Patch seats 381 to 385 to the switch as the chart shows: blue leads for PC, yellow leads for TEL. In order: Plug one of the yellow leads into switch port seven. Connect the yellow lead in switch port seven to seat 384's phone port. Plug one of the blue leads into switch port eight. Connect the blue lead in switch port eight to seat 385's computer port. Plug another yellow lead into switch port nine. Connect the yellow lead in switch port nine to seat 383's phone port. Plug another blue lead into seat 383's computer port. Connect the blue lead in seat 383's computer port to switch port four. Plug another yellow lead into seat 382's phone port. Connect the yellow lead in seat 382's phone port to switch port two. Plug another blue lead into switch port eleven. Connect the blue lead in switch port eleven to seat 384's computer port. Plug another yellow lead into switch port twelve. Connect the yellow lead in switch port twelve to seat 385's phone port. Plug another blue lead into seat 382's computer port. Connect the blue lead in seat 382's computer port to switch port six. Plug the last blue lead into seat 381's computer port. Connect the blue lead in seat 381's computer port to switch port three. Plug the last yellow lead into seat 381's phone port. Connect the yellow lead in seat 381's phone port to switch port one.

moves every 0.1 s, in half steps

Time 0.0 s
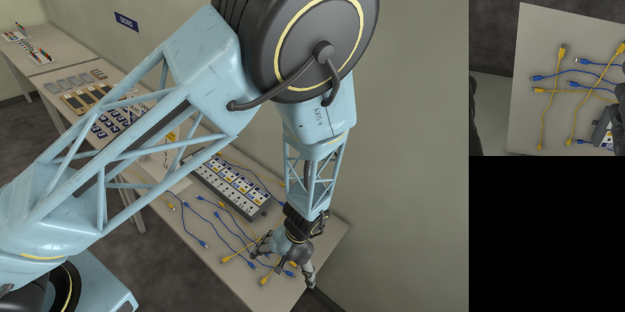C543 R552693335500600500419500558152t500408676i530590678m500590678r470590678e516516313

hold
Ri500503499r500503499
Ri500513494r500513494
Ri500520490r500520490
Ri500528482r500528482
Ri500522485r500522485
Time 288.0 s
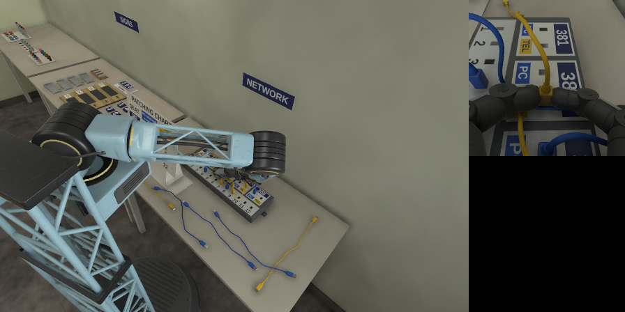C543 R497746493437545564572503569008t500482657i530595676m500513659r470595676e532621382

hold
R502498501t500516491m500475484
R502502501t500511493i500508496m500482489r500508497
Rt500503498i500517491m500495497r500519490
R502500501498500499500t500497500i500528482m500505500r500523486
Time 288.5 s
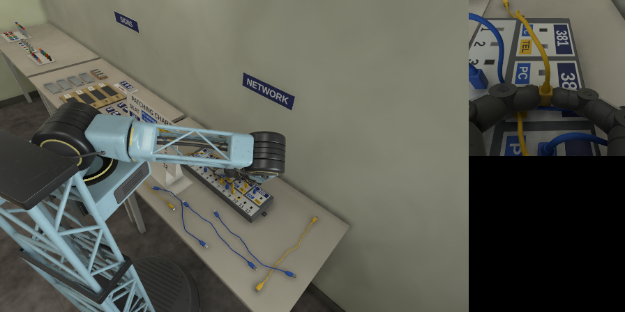C543 R497746493437544564572503569009t500482657i530602673m500513659r470602673e532622382

R500486500497500498500t500496501m500507501r500519487
R497470501494500494500i500512491m500507501r500514489
R495464501492500493500i500505495
R494472503492498493500m500501500r500505496
R495484501i500503497
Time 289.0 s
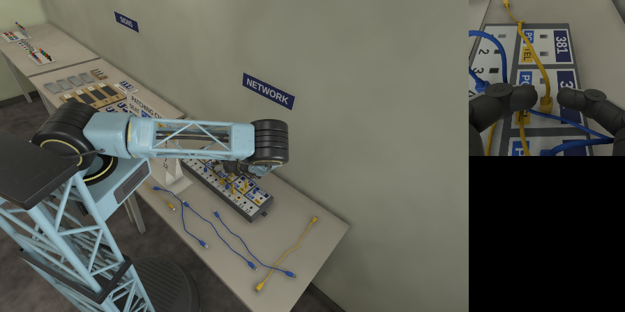C543 R497741493439550561572503569019t500478658i530621660m500521660r470624657e533611384

R497494501i500503497
R498500499500500500500i500503497m500499500
R499500502i500503497
Ri500503497
Ri500503497
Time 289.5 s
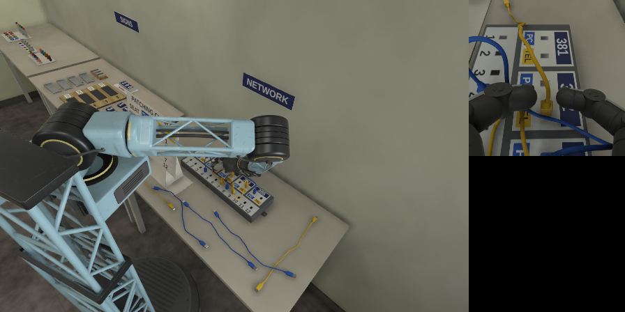C543 R496740493439551561572503569019t500478658i530618663m500520660r470625657e533610384

hold
Rt500504500i500506494m500496500
Rt500505500m500495500
Rt500505500m500495500
R501500498t500504500m500495500
Rt500504500m500495500
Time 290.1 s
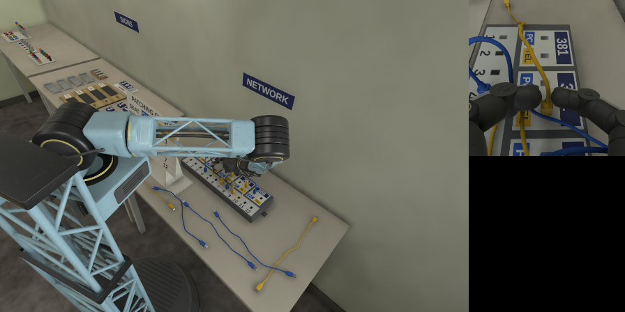C543 R497740493439551561572503569008t500483658i530619662m500514660r470625657e533610384

Rt500504500m500495500
Rt500504500m500495500
Rt500505499m500495499
Rt500505499m500494499
Rt500505499m500494499
Rt500503497m500495497r500499501
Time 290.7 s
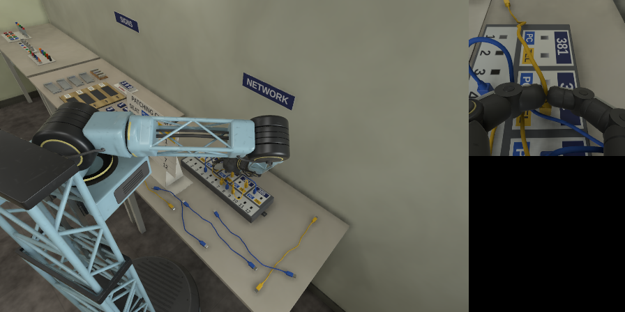C543 R497740493439551561572503569000t500487660i530619662m500510662r470625657e533610384

Rt500508494i500502498m500487492r500495504
Rt500512492i500499501m500481488r500493506
Rt500513492i500495504m500480487r500493506
R500502500i500494504r500492506
R500506500t500510493i500493505m500484490r500492506
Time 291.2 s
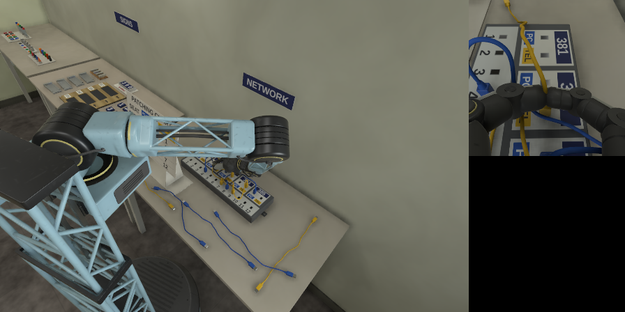C543 R497740493439551561572503569000t500489658i530612667m500506659r470616664e533610384

R499512502t500507496i500494504m500490494r500492506
R499516502t500504498i500494504m500494497r500492505
R500520500t500503499i500499500m500496499r500495503
R498526499i500503498m500496499r500500499
R497528501r500503498
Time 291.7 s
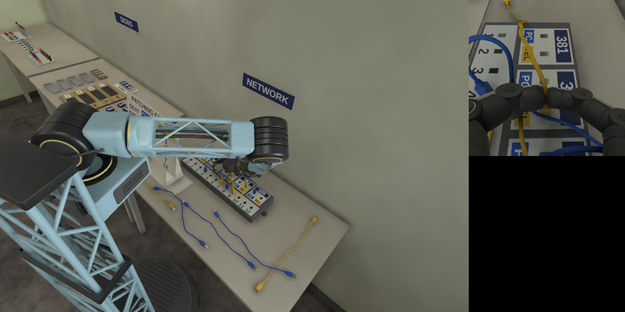C543 R497741493439551561572503569000t500487657i530609669m500508659r470608669e532611385

Ri500504497r500505497
Ri500503497m500493498r500504497
Rm500492498r500502499
Rt500506498i500501499m500490497
Rt500507498i500499501m500490496r500499501
R499512502
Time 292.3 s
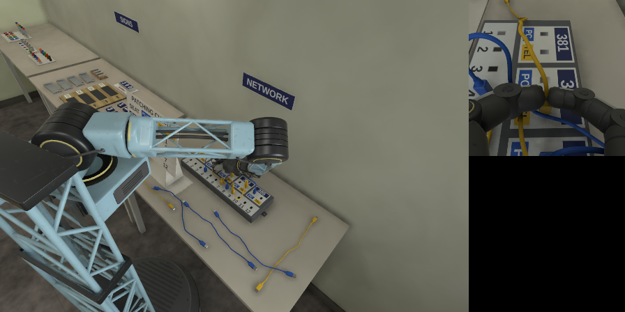C543 R496742493439551561572503569000t500486658i530613666m500510660r470613666e532612385

R499506502t500508497i500497502m500488495r500497502
R499502502i500496502r500497502
R497498501t500509496i500496502m500487494r500497502
R497498501i500497502m500486493r500497502
Rt500510495i500497502r500496502
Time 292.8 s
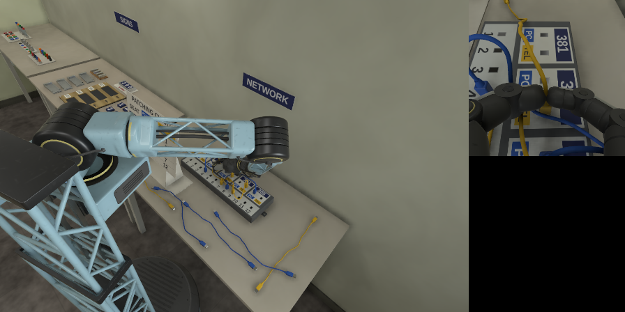C543 R497741493439552561572503569000t500487658i530608669m500509660r470610669e532611385

Ri500497502m500485492
Ri500496502m500484491r500496502
Rt500510494i500497502r500496502
Rt500506496i500503499m500490494r500502499
Rt500497499i500512493m500502498r500512492
Rt500490501i500518488m500511500r500519487
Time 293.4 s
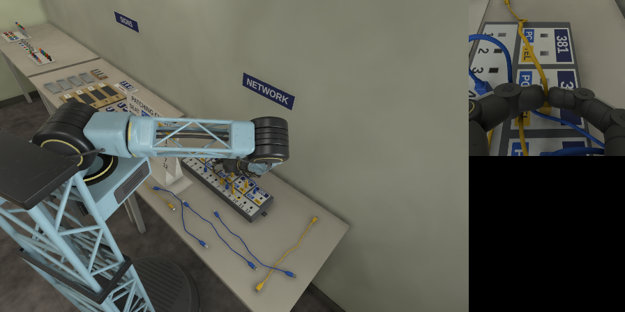C543 R496741493439551561572503569002t500485658i530611668m500511660r470612667e532611385

Rt500489501m500513500r500516488
R500500500t500490500i500510491m500511500
Rt500495499m500505500
R501500498t500499499i500503497r500503497
hold
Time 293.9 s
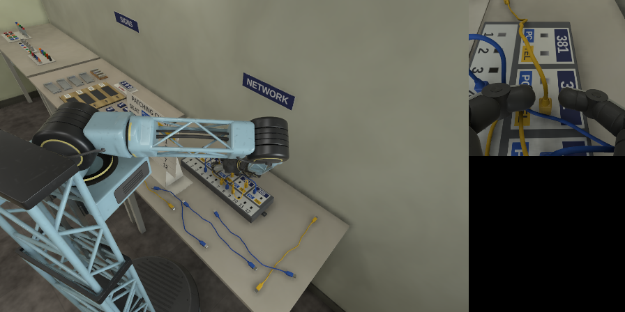C543 R497741493439551561572503569023t500476657i530624657m500522660r470621660e532611385

Rr500505496
hold
Rr500503497
hold
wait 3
R505496496t500496500m500503500
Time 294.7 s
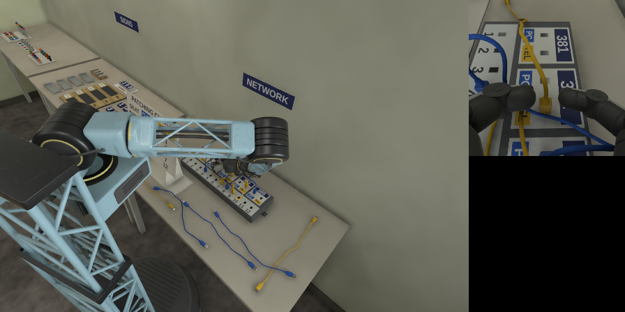C543 R497741493439551561572503569022t500476657i530625657m500522660r470625656e533611384

R512490488501500498500t500493500m500507500
R520484477t500489501m500510500
R527480469502500497500t500488502m500511502
R533476468t500488507m500512507
R533476468t500489511m500512512
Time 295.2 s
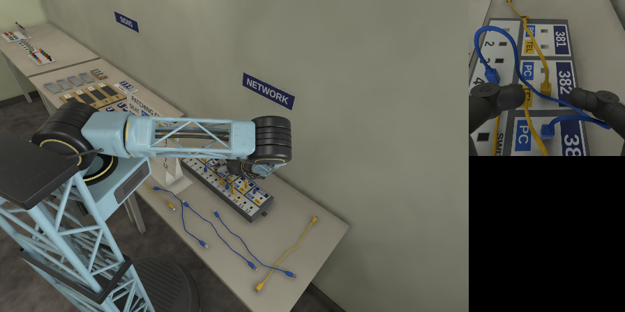C543 R502737487440552561572501569047t500464660i530625657m500534662r470625656e533607379

R528480472t500489515m500510515
R522484478502500501500t500490512m500508511
R512490488m500505506
R505498496t500497503
Rm500501501
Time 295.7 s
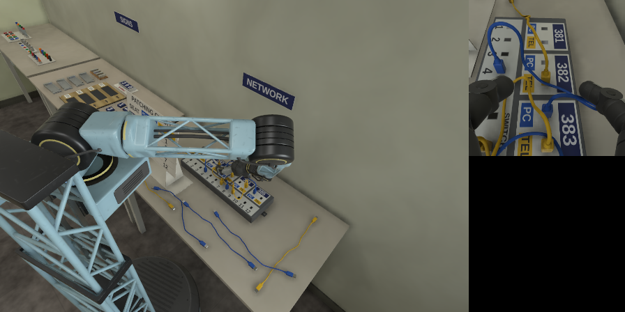C543 R507734482440551562572501569075t500450676i530625657m500548678r470625656e533603375

hold
Rt500500499
hold
R500488500497500501500t500501500m500497498
R501464498489498503500t500504495m500493492
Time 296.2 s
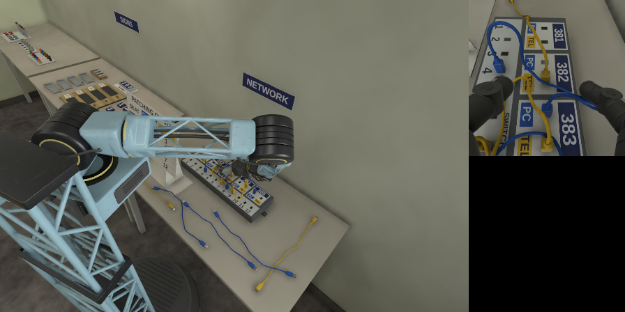C543 R507733482440551562572501569074t500450676i530625657m500547678r470625656e533603376

R500434500480498507500t500508490m500491487e492414537
R498408503472498512500t500510486m500490485e487400530
R495394504467500513500t500511486m500490489e483402520
R493392508461502512500t500510490m500490494e478400522
R483400518457506514500m500492498e471398550
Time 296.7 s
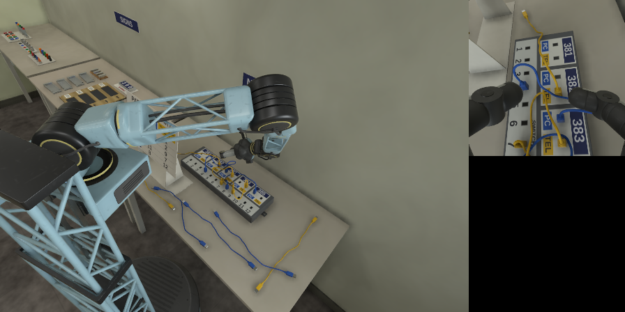C543 R507710483435560548572526565044t500464660i530625657m500532660r470625656e529578382

R473420531452510514500t500504498m500497500e460398588
R467442541449514512500t500503500m500497500e453408612
R466462550447520511500t500499504m500499500
R464476553449522507500t500501501i500497503m500492498r500497503
R461488558450524506500t500503500i500500501m500499500r500500501
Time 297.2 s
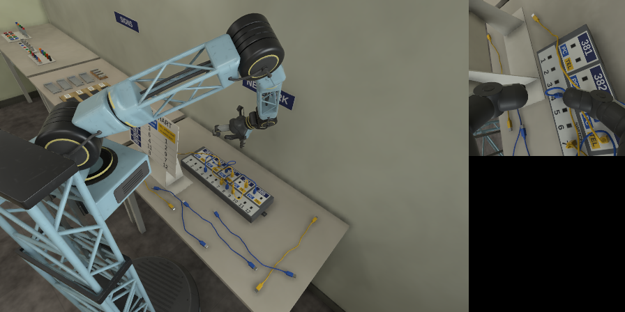C543 R499696493434570528575557534034t500468659i530624657m500526660r470625657e517556408

R458496561452526502500t500505498i500498502m500495498r500497502
R456502564453528501500t500503500i500501499m500503501r500500499
R453508565455530497500m500502501r500502498
R448514565456532495500i500504496r500503497
R442518563458532492500r500503497
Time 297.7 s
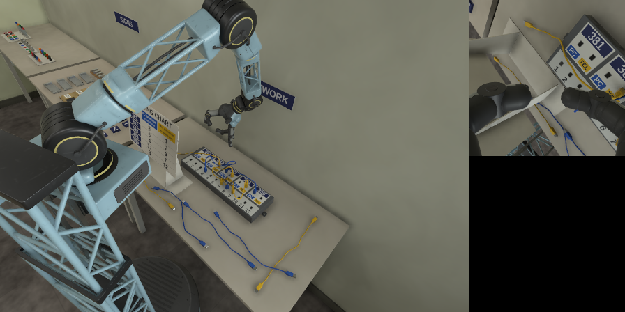C543 R487698509439578513577562487030t500472658i530622660m500525660r470621660e500550438

R437522560461534491500r500505496
R432526557462536489500r500503497
R428534553463538488500
R423540548467538485500r500505496
R419550540468538484500r500503497
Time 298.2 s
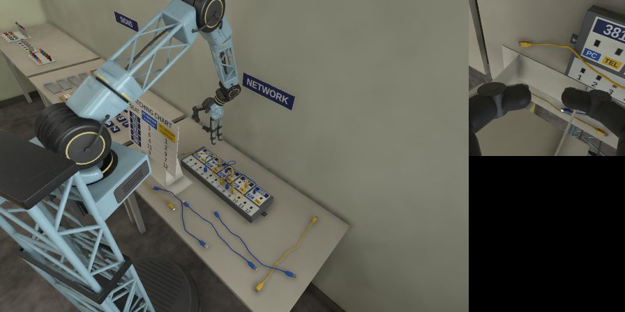C543 R469706524449586503570543443031t500472658i530622660m500525660r470619662e478550462

R416556532471540483500
R414564524473542479500r500505496
R418570514475542479500r500503497
R419572504478540478500
R425574498481540477500r500505496
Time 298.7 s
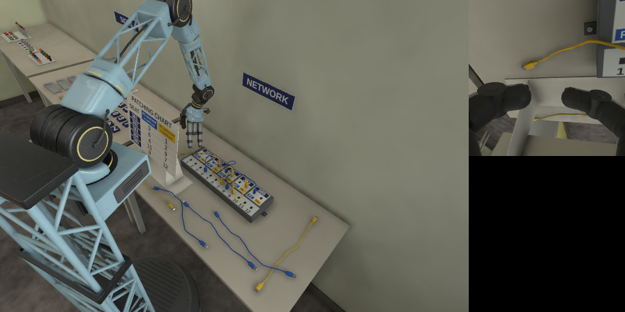C543 R448723529465593497547515413031t500472658i530622660m500525660r470619662e452556481

R428574493483542474500r500503497
R436572490486540473500e395534545
R449562491490532478500r500505496e418534533
R470548492495522485500r500503497e438530524
R484524495498510492500e462516513
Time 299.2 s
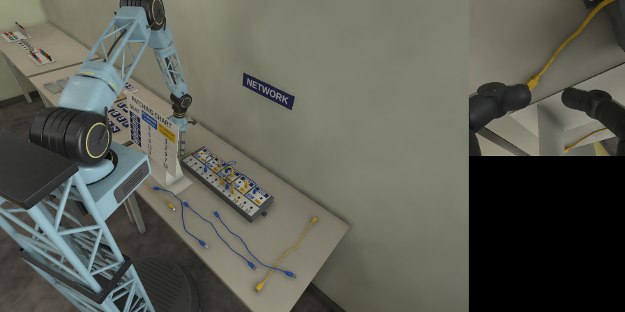C543 R434741527481598494519498402031t500472658i530622660m500525660r470620661e428565492

R494506499r500505496
R500498500501500498500r500503497
hold
R500500500r500505496
R500500500500496500500r500505496
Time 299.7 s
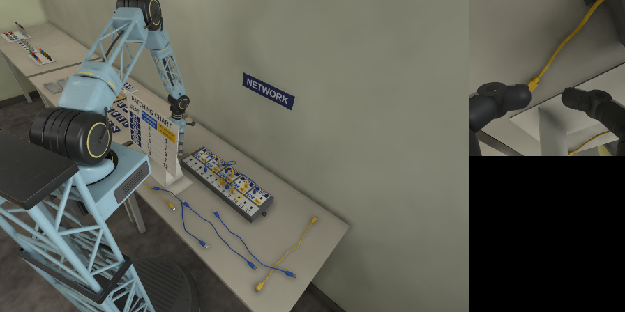C543 R433741527483598494518497402031t500472658i530622660m500525660r470618663e427565493

R499502502500486500500
R497504501501474498500r500504496
R493506500501458498500
R490506501500448496500
R491508504500444496500
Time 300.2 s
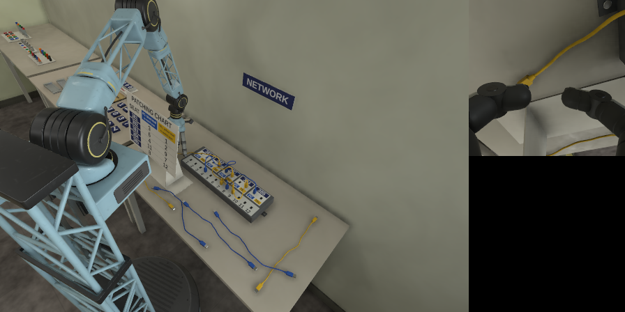C543 R432742527487599491545497411031t500472658i530622660m500525660r470624657e423567494

R491508504502444497500
R492508502502444497500
R493506500504444498500
R492504502504444498500
R493504500505444496500
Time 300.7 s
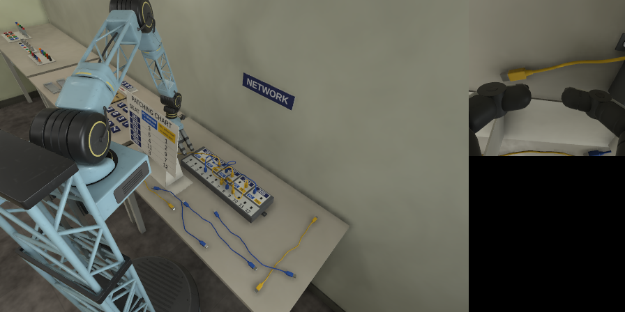C543 R430744528495599488584498445031t500472658i530622660m500525660r470624657e419568495

R490504501505444496500
R490504501504444498500
R493504500505444499500
R496506500505444499500
R496504500504446500500
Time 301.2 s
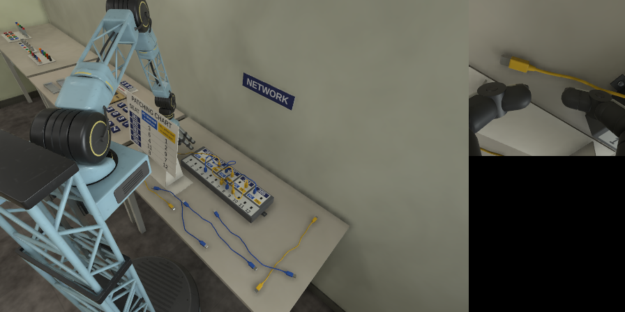C543 R428746528503600492600497494031t500472658i530622660m500525660r470624657e416568495

R496504500504446500500
R496504500504444500500
R496504500506444501500
R496504500506446501500
R497506501505446503500
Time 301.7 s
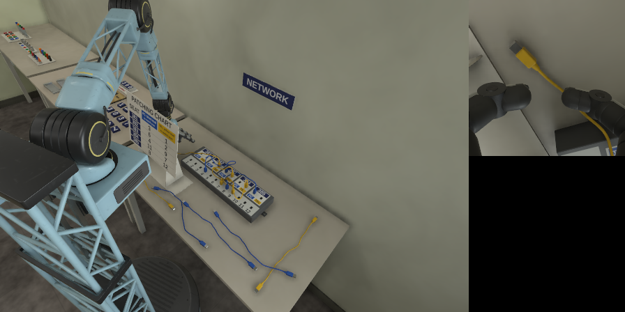C543 R427747529504600499590497544031t500472658i530622660m500525660r470624657e418567494

R496506500505444503500
R498504499505444503500
R496504500504446505500
R497504501504446505500
R497506501505444507500
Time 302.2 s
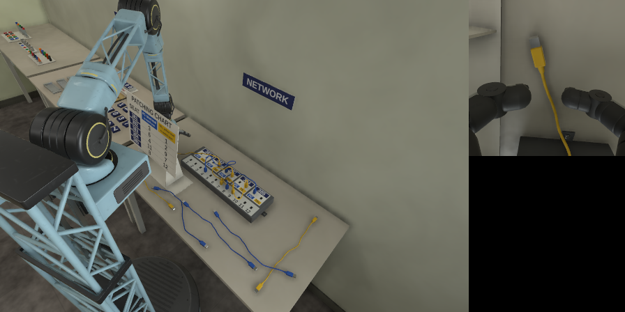C543 R426748529500600504556497583031t500472658i530622660m500525660r470624657e427568494

R497506501505444507500
R497506501504446509500e577516487
R495506501502446508500e588524484
R495508501501446510500
R494512503502446513500
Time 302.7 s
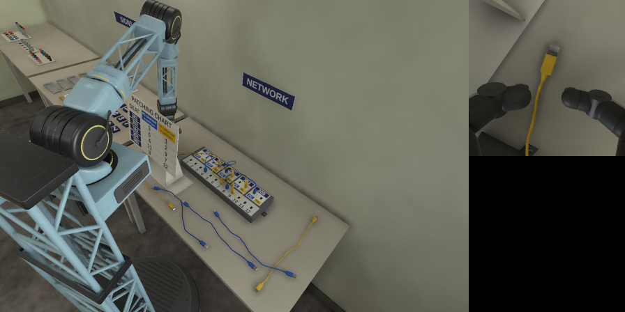C543 R424750529491599504508497600031t500472658i530622660m500525660r470624657e447572490

R494514503500446516500
R489522503499454518500
R484536507499470522500
R479546508497486521500
R486540504496496514500
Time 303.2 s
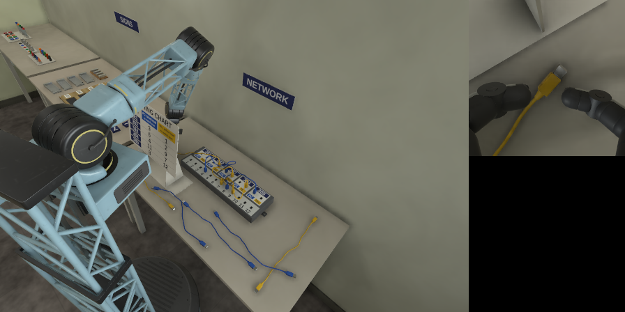C543 R420758530475597497474496596031t500472658i530622660m500525660r470625657e473593482

R493526500
hold
hold
R500502500i500503497m500499500
R497500501t500503501m500496500
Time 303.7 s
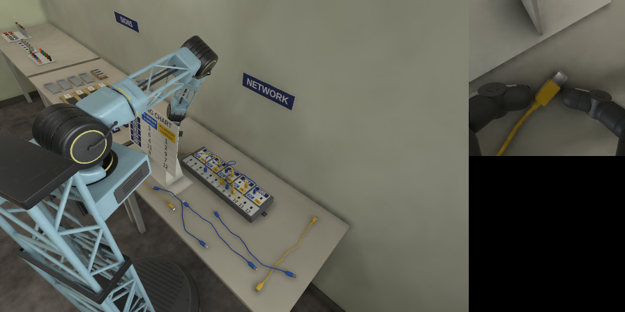C543 R419760531472596496474496596030t500473657i530622660m500525660r470625657e475597481

Rt500504501m500495500
Rm500495500
Rt500504501m500495500
Rt500503500m500495500
Rt500503500m500495500
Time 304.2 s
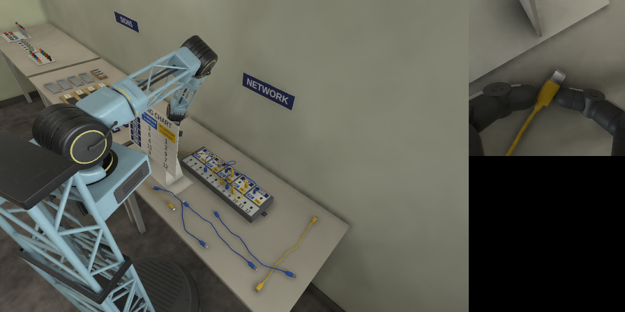C543 R419760531472596497474496596018t500477658i530621661m500519660r470625657e475597481

Rt500503500m500495500
Rt500499500m500499499
R503500499t500500499i500501499m500497498r500496504
Rt500500499i500498502r500493506
Rt500502499i500496503m500496498r500493506
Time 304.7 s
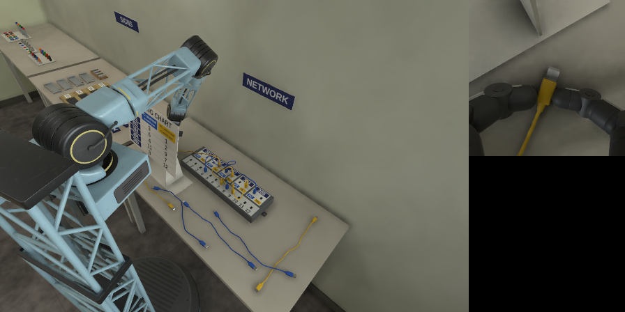C543 R419760531472596497474496596014t500478657i530619662m500515659r470622659e475597481

Rt500502500m500498500r500492506
Ri500498502m500498500r500492506
Rt500503500i500495503m500497500r500492506
R498502499i500494504m500496499r500492506
hold
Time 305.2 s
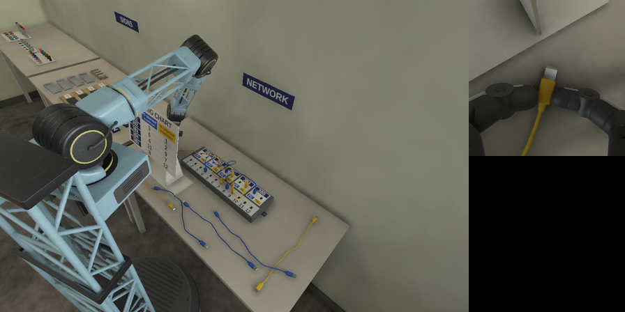C543 R419760531472596498474495596012t500479658i530612667m500514660r470618663e475596481

Rt500503499i500494504m500496498r500492506
hold
Ri500495503
R499490497497502501500t500505498i500498501m500492496r500494505
R501468498496504500500t500508496i500497501m500488493r500493505
